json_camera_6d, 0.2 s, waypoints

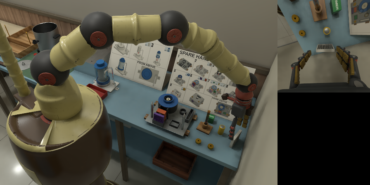R 464 180 1092, 11 80 60, 69 -49 53, 96. Base. Camera 969, -2 -74 -67
{"arm": {"position": [0.464, 0.180, 1.092], "rotation": [-0.716, -0.351, 0.603, 0.689, -0.494, 0.530], "gripper": 0.096}, "base": [0.000, 0.000, 0.000]}

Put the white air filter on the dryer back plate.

{"arm": {"position": [0.468, 0.182, 1.095], "rotation": [-0.710, -0.357, 0.607, 0.695, -0.489, 0.527], "gripper": 0.096}, "base": [0.000, 0.000, 0.000]}
